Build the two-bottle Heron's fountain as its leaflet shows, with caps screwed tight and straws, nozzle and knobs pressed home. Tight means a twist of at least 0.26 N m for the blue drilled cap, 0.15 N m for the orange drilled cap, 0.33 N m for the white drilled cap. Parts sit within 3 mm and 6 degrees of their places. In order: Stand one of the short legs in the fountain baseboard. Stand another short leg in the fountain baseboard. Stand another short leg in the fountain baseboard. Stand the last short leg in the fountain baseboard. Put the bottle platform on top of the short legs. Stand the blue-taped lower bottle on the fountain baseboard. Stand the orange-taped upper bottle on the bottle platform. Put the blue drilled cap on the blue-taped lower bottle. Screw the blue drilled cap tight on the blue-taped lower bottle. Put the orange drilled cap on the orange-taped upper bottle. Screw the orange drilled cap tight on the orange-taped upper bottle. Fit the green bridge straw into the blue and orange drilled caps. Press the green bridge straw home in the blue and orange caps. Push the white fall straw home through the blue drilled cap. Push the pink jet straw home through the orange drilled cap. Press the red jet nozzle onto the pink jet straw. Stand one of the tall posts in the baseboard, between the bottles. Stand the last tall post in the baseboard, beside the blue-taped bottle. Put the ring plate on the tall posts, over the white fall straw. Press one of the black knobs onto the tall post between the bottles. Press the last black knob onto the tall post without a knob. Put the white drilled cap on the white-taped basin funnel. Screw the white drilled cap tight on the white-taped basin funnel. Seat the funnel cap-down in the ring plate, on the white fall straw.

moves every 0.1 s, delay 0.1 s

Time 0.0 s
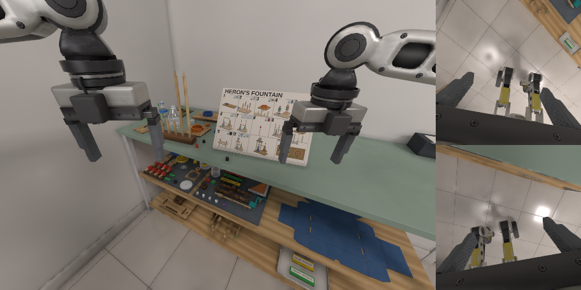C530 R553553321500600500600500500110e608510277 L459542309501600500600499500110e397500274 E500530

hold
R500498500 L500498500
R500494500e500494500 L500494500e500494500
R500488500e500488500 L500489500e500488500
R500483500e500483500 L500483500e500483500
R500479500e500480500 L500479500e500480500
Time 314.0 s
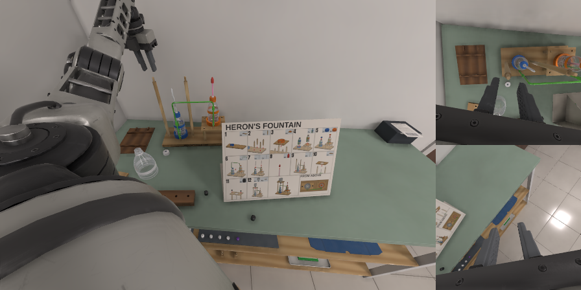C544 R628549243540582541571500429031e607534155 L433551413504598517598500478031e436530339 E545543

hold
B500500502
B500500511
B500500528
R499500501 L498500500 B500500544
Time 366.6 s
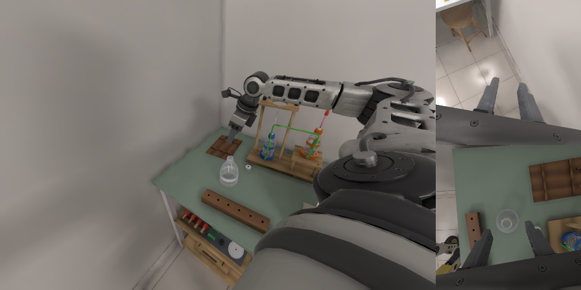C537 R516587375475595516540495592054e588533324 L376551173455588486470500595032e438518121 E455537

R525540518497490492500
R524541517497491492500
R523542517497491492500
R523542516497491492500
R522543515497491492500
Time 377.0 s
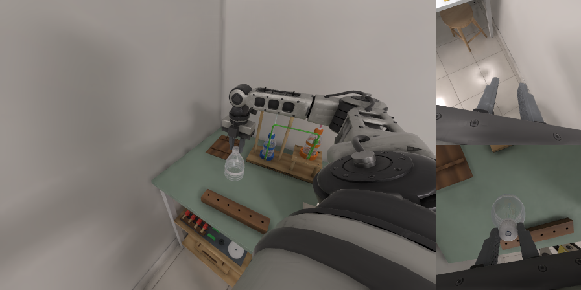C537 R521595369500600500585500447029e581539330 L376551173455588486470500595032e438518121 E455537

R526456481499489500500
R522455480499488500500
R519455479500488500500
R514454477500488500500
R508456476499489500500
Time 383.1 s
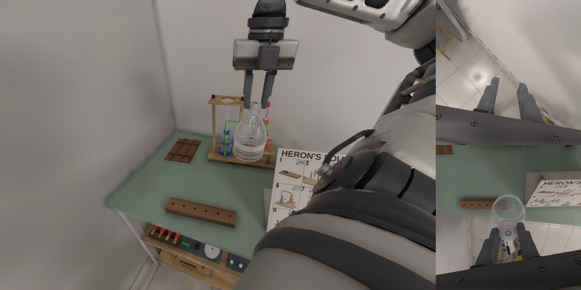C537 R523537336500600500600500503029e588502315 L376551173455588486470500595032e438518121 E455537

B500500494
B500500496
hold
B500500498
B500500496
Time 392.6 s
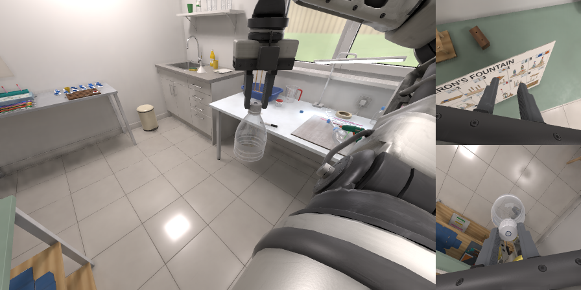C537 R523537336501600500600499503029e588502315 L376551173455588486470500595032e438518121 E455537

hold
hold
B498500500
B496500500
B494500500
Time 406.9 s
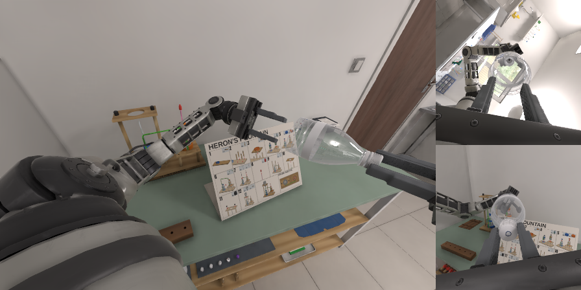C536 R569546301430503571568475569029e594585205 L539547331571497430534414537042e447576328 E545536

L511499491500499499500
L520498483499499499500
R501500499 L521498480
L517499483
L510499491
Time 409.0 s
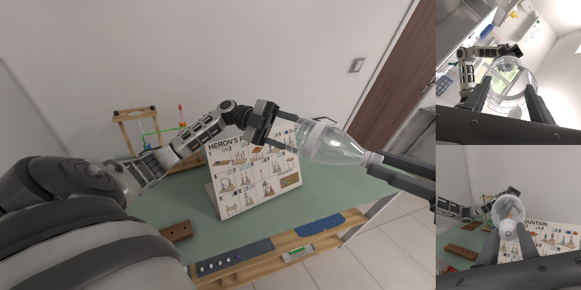C536 R569546301430504571570488570029e595585205 L548547322572496431533414539056e452578328 E545536

R499498500464501537500e510491493
R500498501464502537500
R500498501464502537500
R500499501464502537500
R501499501465502537500
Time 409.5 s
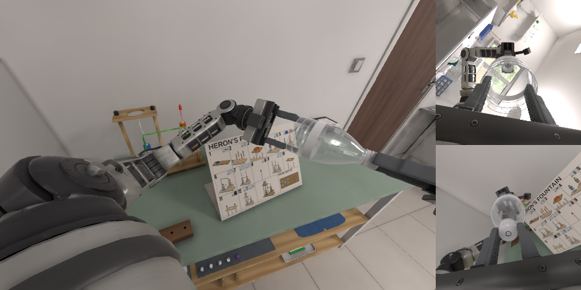C536 R569545302429504571549575544029e600580201 L548546323572496431532414539055e452578328 E545536

R501498501465502538500
R501498501464503538500
R501498501464503537500
R501499501465503537500e509488493
R502500502465503537500 L499501499501501500500
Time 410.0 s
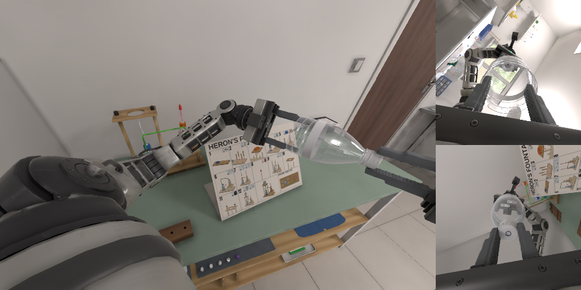C536 R569545302429505571485596478029e604575199 L549546323572496431532414539055e452578327 E545536

R502500502465503538500
R502500501464503538500
R502500501464504537500
R502500501464504537500
R502501502464504537500e508485493 L499501499
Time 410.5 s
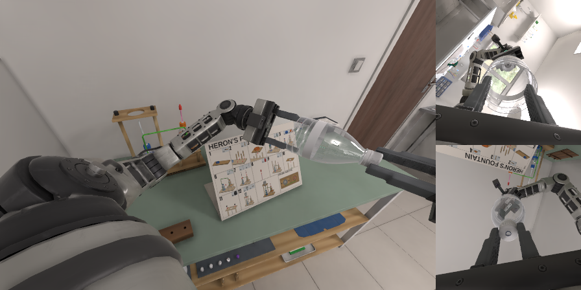C536 R569545302429504570435532431029e608568196 L549546323572496431532414539055e452578327 E545536

R502501501464504537500
R501502501465503535500
R501502500477502523500
R501502501490502509500
hold
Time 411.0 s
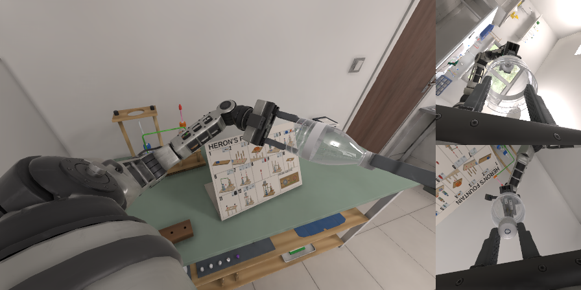C536 R570545302429503570437452439030e611562194 L549547323572497431534414539055e452578328 E545536

hold
R501501500498501501521
hold
R500501500499501500500
hold
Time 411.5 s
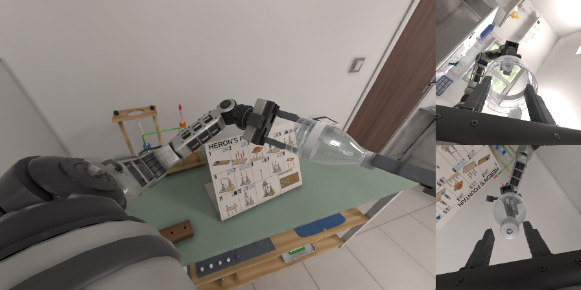C536 R570546303430504571438449441050e611562194 L548546322572497430533414538055e452578328 E545536

hold
hold
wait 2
R500500499
hold
hold
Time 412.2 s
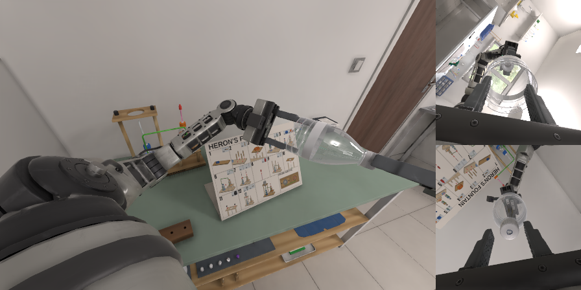C536 R570546302430504571437450441050e611561193 L548547323572496430533413538055e452578328 E545536

hold
R509500490500499499500
R518500480501497496500
R520501476502492486500
R517504477503486476500 L499499500
R518505476504483471500 L489497505500499501500
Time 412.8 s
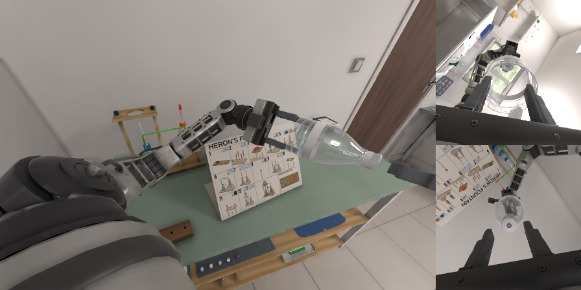C536 R576546295427510567436457437050e612559189 L548547323572496430533413538055e452578328 E545536

R519506474504483471500 L478495510500498503500
R520505473504483471500 L468492516502496508500e467479505
R520506474503483470500 L460490521504493513500
R521506474503483470500 L456488525506492515500
R522506473504482470500 L455488526506491517500
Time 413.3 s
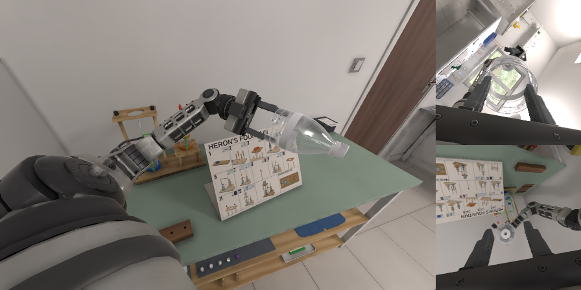C536 R586549281425548545447496416050e615549190 L535543329576507436540417538055e438570329 E545536

R524505473504482470500e503479497 L456488528506491517500
R524505474503483471500 L456488529506491517500
R524505475503483471500 L455487530506491518500
R525504475504483470500 L454487531506490518500e483467495
R526503475504483470500 L454488532507490518500e488472495
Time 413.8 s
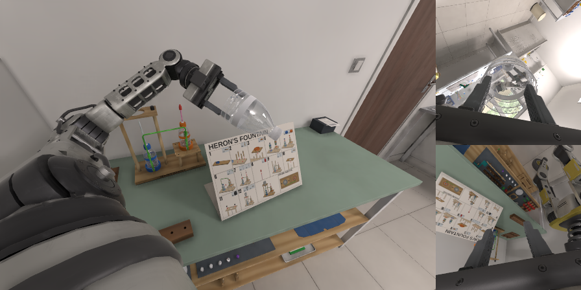C536 R599552267450582529483523404050e616540187 L510536345578539452559428537055e419547327 E545536

R525503476503484471500 L454490531507490519500e485454491
R524503477503484473500 L455491530506490518500e482438483
R523502478503485474500 L457492528506491517500
R524501479504485473500 L455491529507491517500
R525500479504483472500 L452493530507490518500
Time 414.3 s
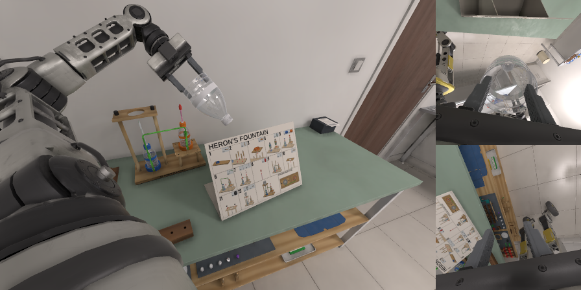C536 R613553254491596526527527408050e615536177 L486530361567569473573446542055e412522321 E545536

R525499479504483471500 L449494530507490519500
R523499480504483471500 L448496529507490519500
R519499484503485474500 L447498528507490519500
R514498489502487477500 L445500527507489519500
R508498495502491485500 L444502526508489519500e505483495
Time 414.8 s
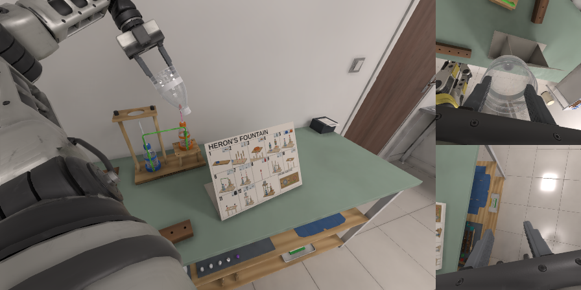C536 R626553243532588537564508424050e609535157 L458527377543590493579466551055e414506317 E545536

R503499498501496494500 L443505523508490519500
L443507520507490519500
L445509518507490519500
L455510514507491517500
L468510509506492514500
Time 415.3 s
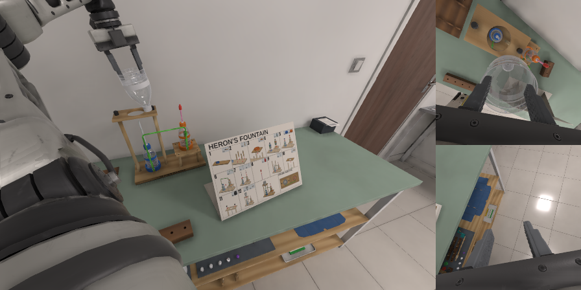C536 R628553241540582541571500430050e606535152 L428529388508599512576486563055e416500315 E545536

L482508505504495509500
hold
L499502500
hold
hold
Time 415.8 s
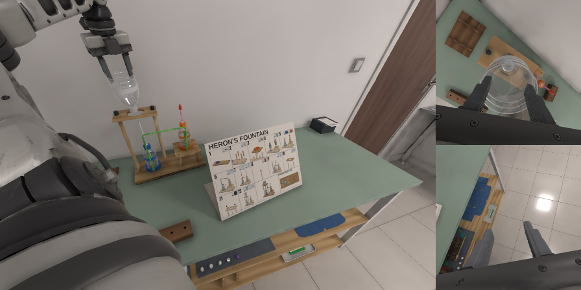C536 R628553241540582541571500430050e606535152 L419531391494598518573492568055e414501313 E545536

L501510504496500499500
L501519507493501497500
L501522508492501497500
L500518506494500497500
R500500500 L500512504496500498500
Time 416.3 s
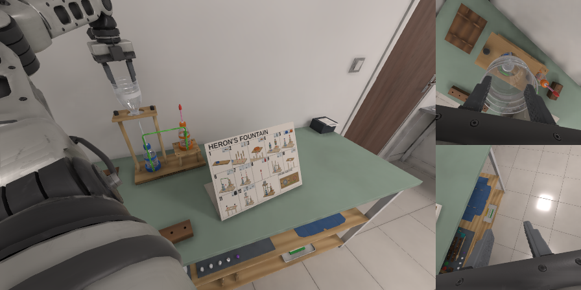C536 R628553241540582541571500430050e606535152 L419538393497600509573496568055e417503318 E545536

L500507503498500499500
L500505502498500500500
L499505501
L499505501499500500500
L499507502498500499500
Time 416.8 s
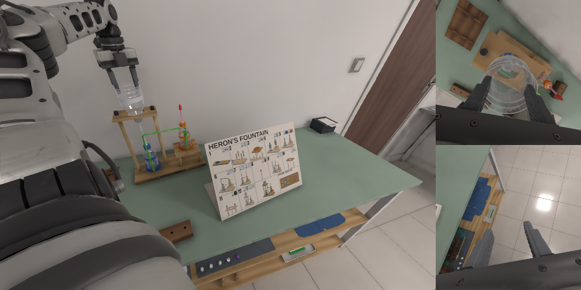C536 R628553241540582541571500430050e606535152 L419542395499600504573498568055e420504322 E545536

hold
hold
hold
L499503499501500501500
L500499498502500501500
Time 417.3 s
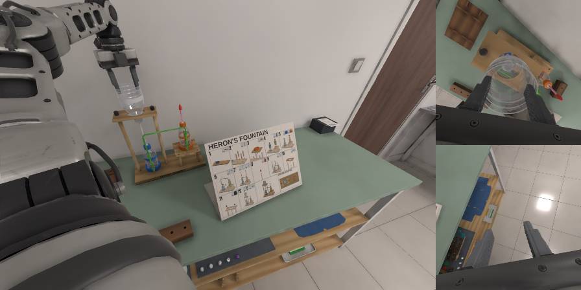C536 R628553242540582541571500430050e606535152 L419542395500600504573498568055e422505323 E545536

L501496498502500500500
L501494498
L501495498501500501500
hold
hold
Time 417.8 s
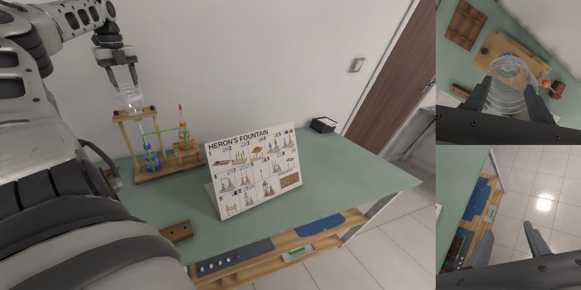C536 R628553241540582541571500430050e606535152 L419540394498600507573497568055e419504320 E545536

hold
hold
L498501501500500499500
L497502502
L498502502499500499500
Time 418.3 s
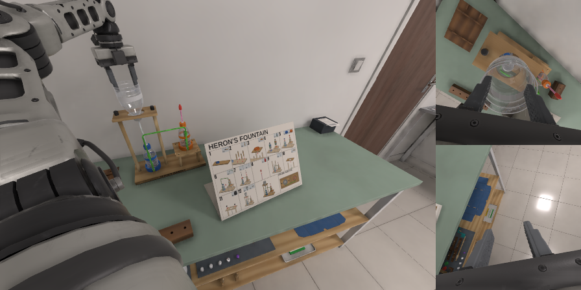C536 R628553242540582541571500430050e606535152 L419540394499600507573496568055e419504320 E545536

L500502501
L500504501499500499500
L499506502498500499500
L498505502
hold
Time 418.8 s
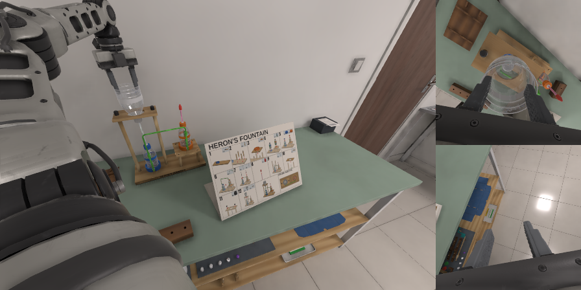C536 R628553241540582541571500430050e606535152 L418543395500600504573497568055e421505322 E545536

L500500499
L501500498
L502501499
L502501501
L500501502
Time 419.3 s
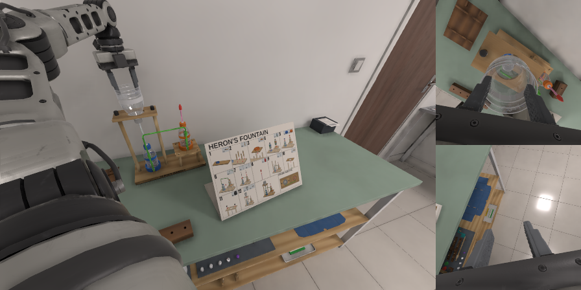C536 R628553241540582541571500430050e606535152 L419543395500600504573497568055e420505322 E545536

L498501502499500500500
hold
hold
hold
L500505501499500500500
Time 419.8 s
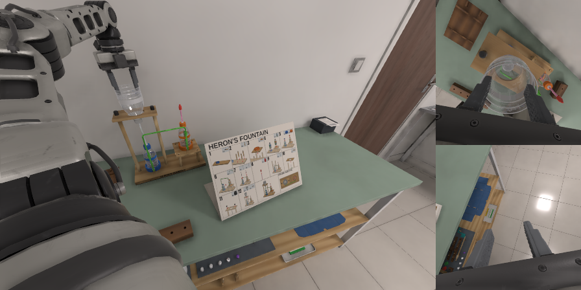C536 R628553241540582541571500430050e606535152 L418543395500600503573498568055e422505323 E545536

L499509502498500499500
L499510503497500499500
L499507502
L500503501499500500500
hold
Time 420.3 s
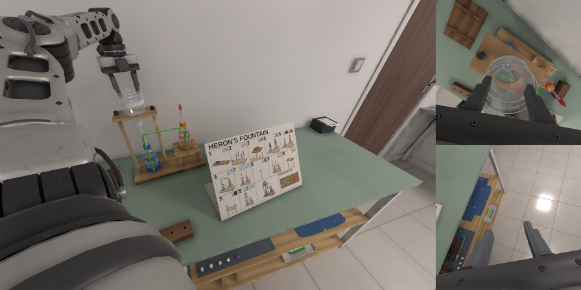C536 R628553241540582541571500430050e606535152 L418547396501600500573499568055e424507326 E545536

hold
L499503500500500500490
L499502500500500500490
L500501500500500500495
hold
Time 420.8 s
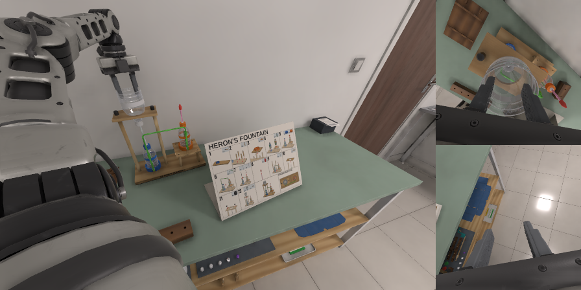C536 R628553241540582541571500430050e606535152 L418547396501600500573499568045e424507326 E545536

L500500500
hold
hold
hold
L500493500504500501500
L501486500508500502500
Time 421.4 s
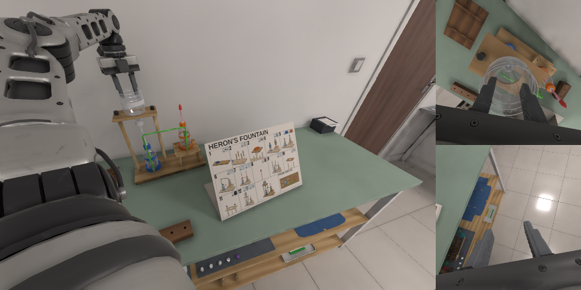C536 R628553241540582541571500430050e606535152 L418547396501600500573499568040e424507326 E545536

L501480500511500503500e482491481
L500478500512500504500
L500485500508500503500
L500496500503500501500
hold
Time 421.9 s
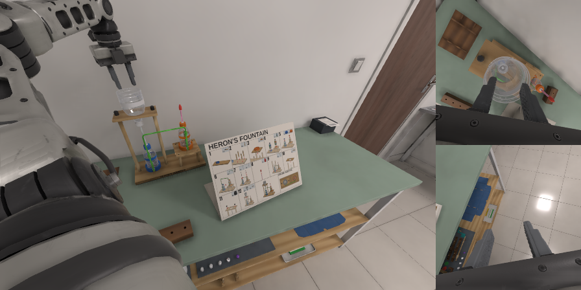C536 R628553242540582541571500430050e606535152 L418538396496598518573491568040e416504318 E545536

hold
L504493491
L508487480
L511490468e483489472
L514498460e479489464
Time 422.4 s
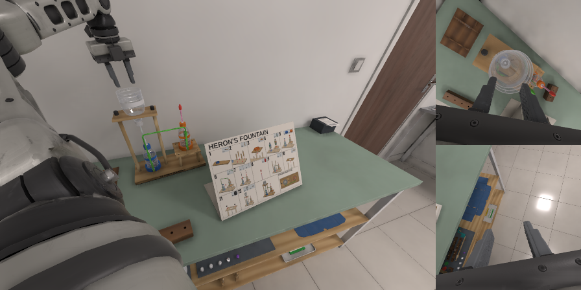C536 R628553241540582541571500430050e606535152 L420535391496598518573491568040e413503314 E545536

L516504456e479494463
L516507456
L514507462
L511505470
L506503483
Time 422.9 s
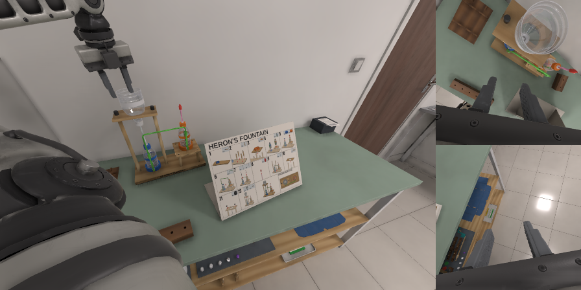C536 R628552241540582541571500430050e606535152 L428538369496598518573491568040e403500295 E545536

hold
L501500500
hold
hold
hold
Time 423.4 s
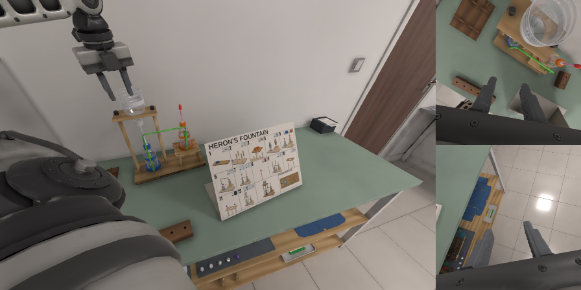C536 R628552241540582541571500430050e606535152 L429538366496598518573491568040e402499292 E545536

hold
hold
hold
hold
hold
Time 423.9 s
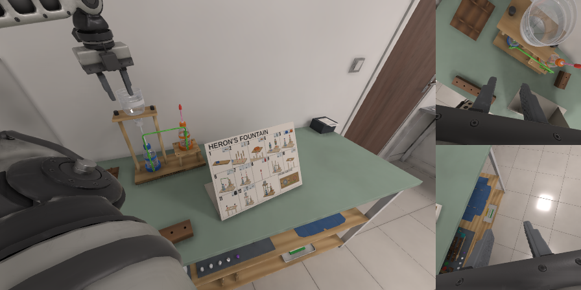C536 R628552241540582541571500430050e606535152 L429538366496598517573491568040e402499292 E545536

done
